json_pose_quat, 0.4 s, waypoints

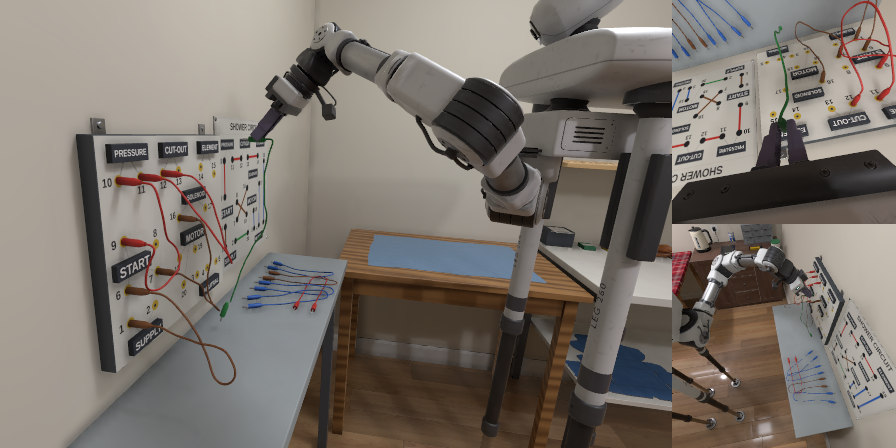R 784 -17 1233, 64 -8 -77, 13 99 1, 10. Base. Camera 615 773 1247, 0 -97 -24, -100 -1 6
{"arm": {"position": [0.784, -0.017, 1.233], "rotation": [0.340, 0.061, 0.938, -0.018], "gripper": 0.010}, "base": [0.000, 0.000, 0.000]}

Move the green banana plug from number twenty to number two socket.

{"arm": {"position": [0.786, -0.021, 1.259], "rotation": [0.341, 0.061, 0.938, -0.017], "gripper": 0.000}}
